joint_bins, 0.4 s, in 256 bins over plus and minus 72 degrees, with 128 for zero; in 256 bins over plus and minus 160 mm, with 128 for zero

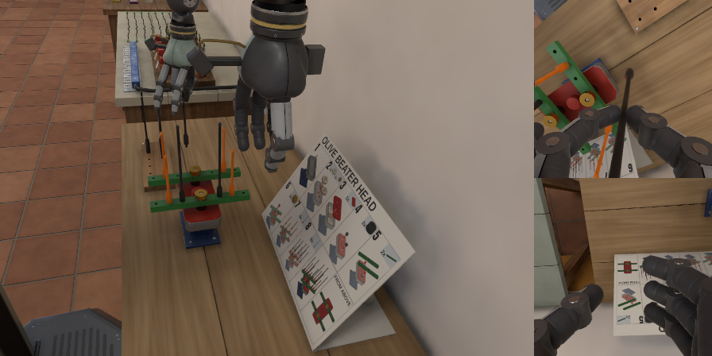R joints 134 52 -134 106 -76 23 46, 504 -356 478, -1 1 -100, 0 100 1, 34, tips 0 -26 145, 23 25 147, 0 26 147, -23 25 147. L joints 96 38 -110 111 -71 2 34, 461 163 314, -5 -6 -100, 62 78 -8, 2, tips 0 11 144, 23 -79 145, 0 -9 146, -23 -77 145. Torso joints 933. Base. Camera 356 -762 746, 29 76 -59, 95 -30 8

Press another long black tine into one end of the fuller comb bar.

129 128 128 128 127 129 128 69 128 128 128 128 128 128 128 128 128 128 128 128 141 107 127 115 130 144 148 0 128 128 128 128 128 128 128 128 128 128 128 128 125 128 128 128
